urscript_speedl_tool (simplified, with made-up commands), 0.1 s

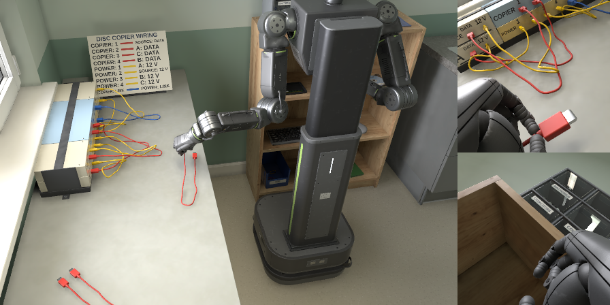R 421 846 1758, -43 49 76, -46 -84 28, 13, tips 14 21 90, 14 57 91, 6 37 62, -9 34 55, -18 32 51. L -163 935 1208, -3 94 34, 100 0 9, 0, tips 15 -30 90, 16 -43 92, 6 -38 53, -8 -34 48, -18 -35 43. Base. Camera 1783, 0 62 79, 100 -1 0

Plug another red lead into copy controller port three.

right: speedl(in_tool([0.000, 0.000, 0.000, 0.00, 0.00, 0.00]), a=5)
right: rq_move(213)
right: set_thumb([0.000, 0.000, 0.000])
right: set_index([0.000, 0.000, 0.000])
right: set_middle([0.000, 0.000, 0.000])
right: set_ring([0.000, 0.000, 0.000])
right: set_little([0.000, 0.000, 0.000])
left: speedl(in_tool([0.019, -0.003, -0.073, 0.00, 0.00, 0.00]), a=5)
left: rq_move(255)
left: set_thumb([0.000, -0.010, 0.001])
left: set_index([-0.002, 0.009, 0.001])
left: set_middle([0.000, 0.000, 0.000])
left: set_ring([0.000, 0.000, 0.000])
left: set_little([0.000, 0.000, 0.000])
set_base([0.000, 0.000, 0.00])
